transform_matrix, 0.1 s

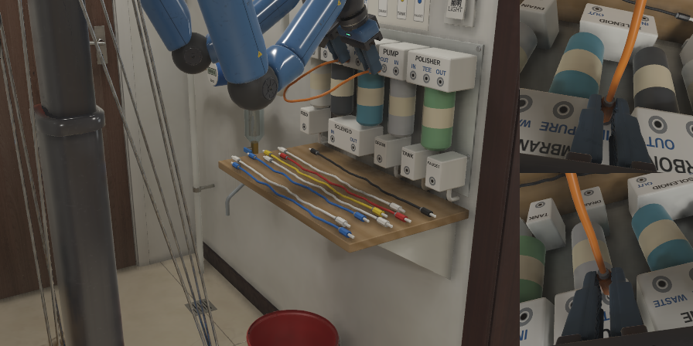R 567 -90 309, 51 7 -86, 1 100 9, 13. L 584 53 310, 49 0 -87, 2 100 0, 13. Base. Camera -399 -1253 590, 46 82 -34, 87 -50 -2
right matrix: -0.862 0.006 0.507 0.567 0.049 0.996 0.070 -0.090 -0.505 0.085 -0.859 0.309; gripper: 0.013
left matrix: -0.874 0.015 0.486 0.584 0.015 1.000 -0.004 0.053 -0.486 0.004 -0.874 0.310; gripper: 0.013
base: 0.000 0.000 0.000

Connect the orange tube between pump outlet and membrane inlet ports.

right matrix: -0.857 0.006 0.515 0.580 0.048 0.996 0.069 -0.090 -0.513 0.084 -0.854 0.309; gripper: 0.000
left matrix: -0.869 0.017 0.495 0.585 0.016 1.000 -0.006 0.053 -0.495 0.003 -0.869 0.310; gripper: 0.000
base: 0.001 0.000 0.000
